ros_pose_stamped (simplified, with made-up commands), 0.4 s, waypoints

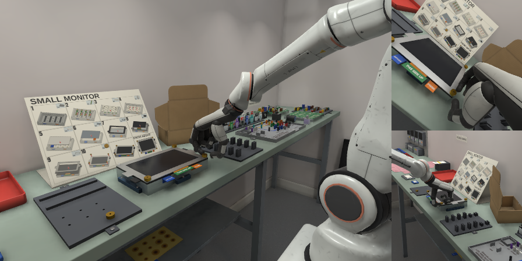R 519 -68 39, 5 -1 -100, 99 11 5, 11, tips 24 44 154, 24 90 157, 9 62 105, -14 58 93, -30 56 85. Base. Camera 11 531 339, 66 -70 -25, -73 -68 -2
pose: {position: {x: 0.5186, y: -0.0677, z: 0.0393}, orientation: {x: 0.667, y: 0.745, z: 0.014, w: 0.021}}
gripper: {position: 0.0112}
thumb: {thumb_x: 0.0244, thumb_y: 0.0436, thumb_z: 0.1544}
index: {index_x: 0.0244, index_y: 0.0903, index_z: 0.1574}
middle: {middle_x: 0.0091, middle_y: 0.0620, middle_z: 0.1049}
ring: {ring_x: -0.0140, ring_y: 0.0576, ring_z: 0.0933}
little: {little_x: -0.0299, little_y: 0.0558, little_z: 0.0846}
base: {forward: 0.0000, left: 0.0000, turn_left: 0.000}

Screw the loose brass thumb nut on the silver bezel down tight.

pose: {position: {x: 0.5177, y: -0.0521, z: 0.0393}, orientation: {x: 0.483, y: 0.875, z: 0.019, w: 0.009}}
gripper: {position: 0.0080}
thumb: {thumb_x: 0.0245, thumb_y: 0.0435, thumb_z: 0.1544}
index: {index_x: 0.0256, index_y: 0.0854, index_z: 0.1544}
middle: {middle_x: 0.0090, middle_y: 0.0618, middle_z: 0.1046}
ring: {ring_x: -0.0143, ring_y: 0.0576, ring_z: 0.0930}
little: {little_x: -0.0295, little_y: 0.0558, little_z: 0.0848}
base: {forward: 0.0001, left: 0.0013, turn_left: 0.004}
